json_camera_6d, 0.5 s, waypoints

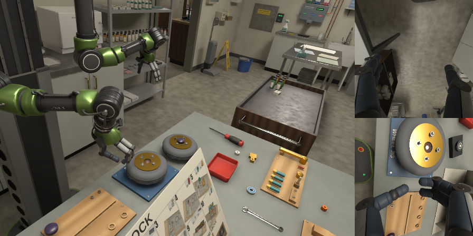R -189 149 779, 31 82 48, 91 -12 -39, 18, tips 0 -18 130, 12 17 131, -12 17 131. L -164 -243 1282, -3 81 59, -79 -38 49, 126, tips 0 75 145, 12 -74 147, -12 -74 147. Base. Camera 648, 12 -86 -50
{"right": {"position": [-0.189, 0.149, 0.779], "rotation": [0.267, -0.558, 0.786, 0.912, -0.117, -0.393], "gripper": 0.018, "thumb": [0.000, -0.018, 0.130], "index": [0.012, 0.017, 0.131], "middle": [-0.012, 0.017, 0.131]}, "left": {"position": [-0.164, -0.243, 1.282], "rotation": [-0.616, 0.452, -0.645, -0.787, -0.380, 0.486], "gripper": 0.126, "thumb": [0.000, 0.075, 0.145], "index": [0.012, -0.074, 0.147], "middle": [-0.012, -0.074, 0.147]}, "base": [0.000, 0.000, 0.000]}

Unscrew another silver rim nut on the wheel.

{"right": {"position": [-0.132, 0.131, 0.824], "rotation": [0.981, -0.066, 0.180, 0.189, 0.504, -0.843], "gripper": 0.018, "thumb": [0.000, -0.019, 0.130], "index": [0.012, 0.017, 0.131], "middle": [-0.012, 0.017, 0.131]}, "left": {"position": [-0.164, -0.243, 1.282], "rotation": [-0.616, 0.452, -0.645, -0.787, -0.380, 0.486], "gripper": 0.126, "thumb": [0.000, 0.075, 0.145], "index": [0.012, -0.074, 0.147], "middle": [-0.012, -0.074, 0.147]}, "base": [0.000, 0.000, 0.000]}
